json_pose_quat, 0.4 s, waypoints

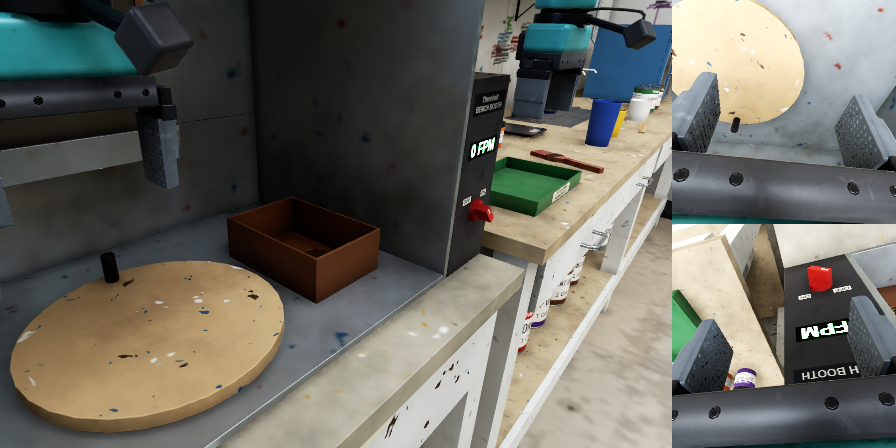R 614 -303 255, 0 0 -100, 0 100 0, 94. L 693 278 246, 0 0 -100, 0 100 0, 94. Camera 369 362 346, 64 -65 -40, -71 -71 2
{"right": {"position": [0.614, -0.303, 0.255], "rotation": [0.000, 0.000, 1.000, 0.000], "gripper": 0.094}, "left": {"position": [0.693, 0.278, 0.246], "rotation": [0.001, 0.000, 1.000, 0.000], "gripper": 0.094}}

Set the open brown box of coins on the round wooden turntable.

{"left": {"position": [0.703, 0.259, 0.236], "rotation": [0.005, -0.005, 1.000, 0.000], "gripper": 0.051}}
